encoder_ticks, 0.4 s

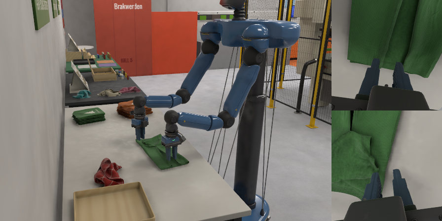R joints -12 31 69 0 -100 -102, 609 -108 67, 0 -1 -100, 92 40 0, 23. L joints -5 17 88 0 -106 -81, 537 179 52, 0 0 -100, -100 -7 0, 26. Torso joints 697. Base. Camera 1165 1528 800, -38 -87 -31, -91 40 0
1916,2406,2829,2044,907,890,23,1996,2245,3054,2047,843,1121,26,697,0,0,2048

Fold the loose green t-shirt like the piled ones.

1903,2424,2824,2043,893,825,29,1990,2245,3081,2066,824,1264,26,697,0,0,2048
